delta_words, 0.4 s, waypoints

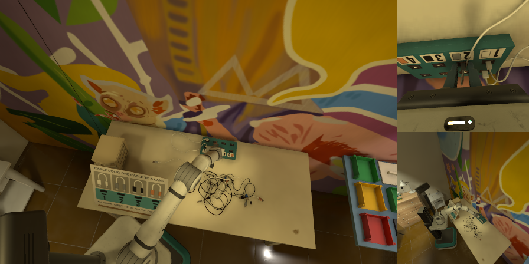R 190 1398 655, 10 84 54, -99 1 16, 20. Base. Camera 2194, 5 87 49, 100 -6 0

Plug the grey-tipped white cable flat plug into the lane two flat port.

R left 11 up 36 near 16 tipnear 2 cw 1 tipleft 1 B500500500
